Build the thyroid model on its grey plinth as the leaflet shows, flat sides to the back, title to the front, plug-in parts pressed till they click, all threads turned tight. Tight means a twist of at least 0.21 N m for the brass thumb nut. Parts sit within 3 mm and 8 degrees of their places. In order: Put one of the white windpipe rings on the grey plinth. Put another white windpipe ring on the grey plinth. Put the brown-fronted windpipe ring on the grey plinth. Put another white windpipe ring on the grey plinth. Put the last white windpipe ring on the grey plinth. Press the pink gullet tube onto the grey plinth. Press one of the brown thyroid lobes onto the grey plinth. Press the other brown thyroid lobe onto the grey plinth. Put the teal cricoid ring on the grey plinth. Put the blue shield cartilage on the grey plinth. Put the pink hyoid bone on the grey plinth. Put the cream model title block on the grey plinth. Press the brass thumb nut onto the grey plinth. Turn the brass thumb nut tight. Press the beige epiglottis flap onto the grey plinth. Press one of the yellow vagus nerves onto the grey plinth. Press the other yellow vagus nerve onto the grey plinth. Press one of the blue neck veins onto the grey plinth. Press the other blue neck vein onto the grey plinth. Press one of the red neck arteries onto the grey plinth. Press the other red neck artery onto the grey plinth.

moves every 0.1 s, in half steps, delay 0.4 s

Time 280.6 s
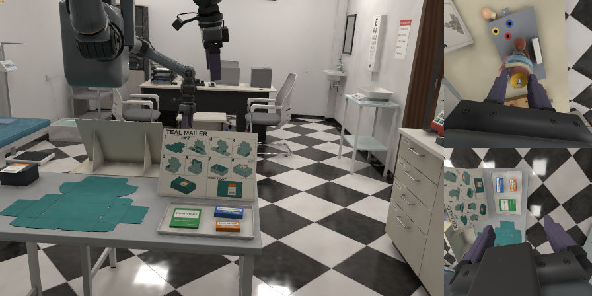C516 R496525530510597520513519403094e420455481 L457623770500600500543500590038e395518754

L500500500500440500500
L500500500500468500500
L500500500500490500500
hold
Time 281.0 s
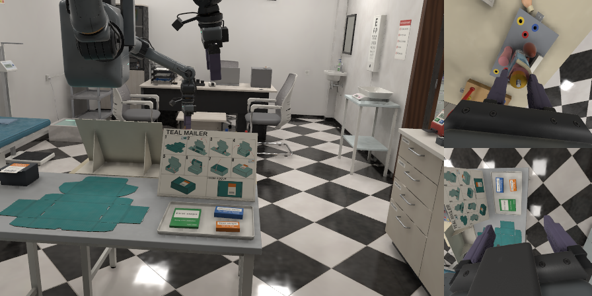C516 R496525530510597520513519403094e420455481 L457623770500600500465500594038e395518754

hold
hold
hold
L500500500500520500500
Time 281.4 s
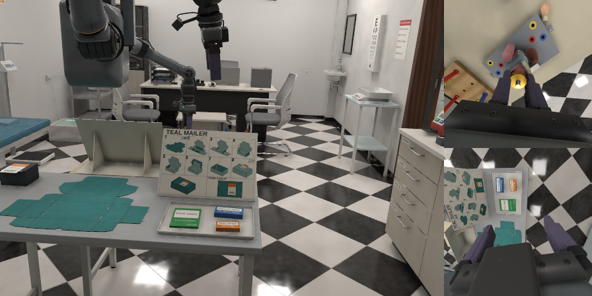C516 R496525530510597520513519403094e420455481 L457623770500600500440500580029e395518754

L500500500500544500500
L501500499500570500500
L501500499500594500500
L501500499500604500500
L501500499500606500500
L500500497499606499500
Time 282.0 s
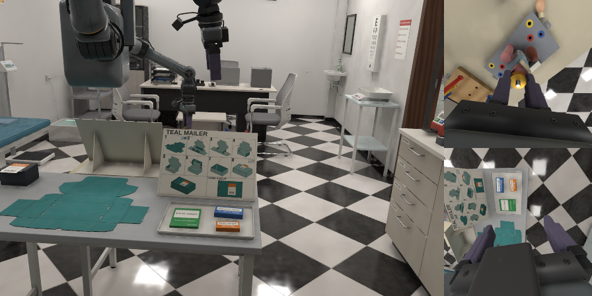C516 R496525530510597520513519403094e420455481 L457623770500600500454500589028e395518754

L500500497499606499500
L500500497500606500500
L500500497500606500500
L500500497500606500500
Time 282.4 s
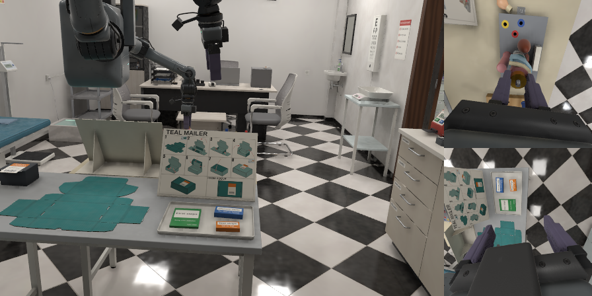C516 R496525530510597520513519403094e420455481 L457623770500600500518500598028e396518754

L499500499500606500500
L499500499500606500500
L499500499500606500500
L499500499499606499500
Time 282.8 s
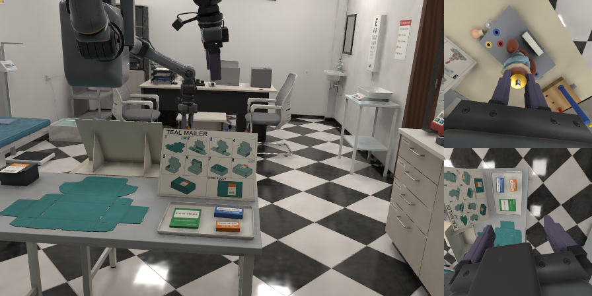C516 R496525530510597520513519403094e420455481 L457623770500600500589500545028e396518754

L499500499499608499500
L499500499500606500500
L500500500499606501500
L500500500499606501500
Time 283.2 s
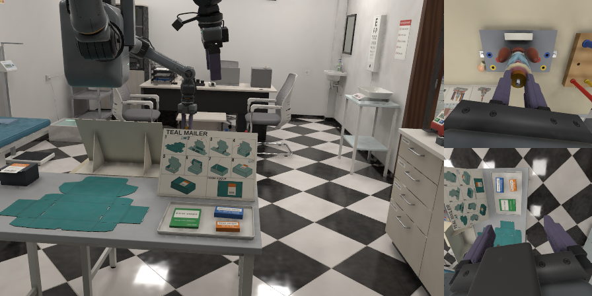C516 R496525530510597520513519403094e420455481 L457623770500600500594500466027e395517754

L500500500499606499500
L501500499499606499500
L501500499499606499500
L501500499497608500500
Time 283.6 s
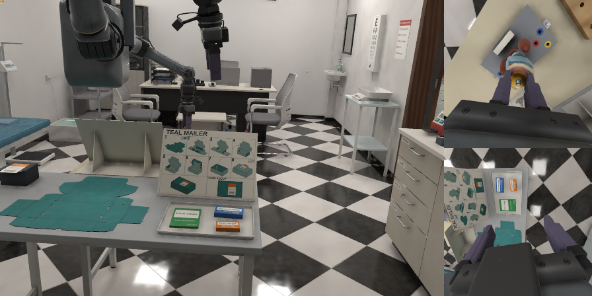C516 R496525530510597520513519403094e420455481 L457623770500600500539500408027e396517754

L500500497499604501511
L500500497499584501500
L500500497497560500500
L500500497497532500500
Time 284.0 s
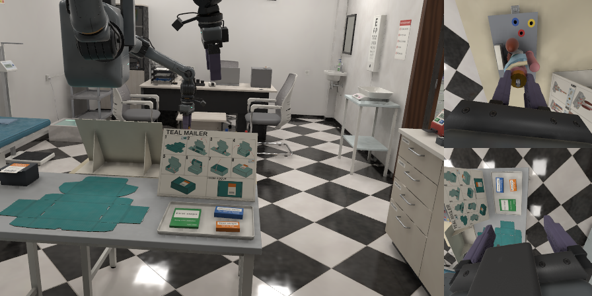C516 R496525530510597520513519403094e420455481 L457623770500600500460500409027e396517754

L499498501500510500500
hold
hold
hold
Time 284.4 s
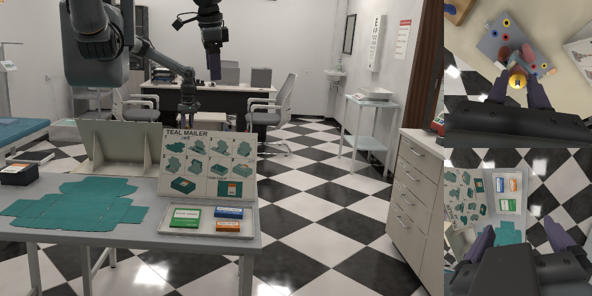C516 R496525530510597520513519403094e420455481 L457623770500600500413500451038e396517754

hold
L500500500500480500500
L500500500500456500500
L500502500500426500500
L499502499500400500500
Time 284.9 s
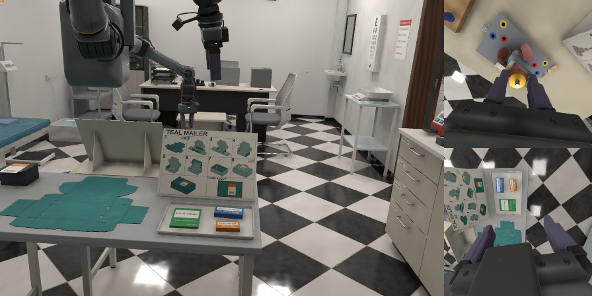C516 R496525530510597520513519403094e420455481 L457623770500600500411500455038e396516754

L501500499500390500500
L501498499500388500500e504496501
L499500499500388500500
L500498500500388500500
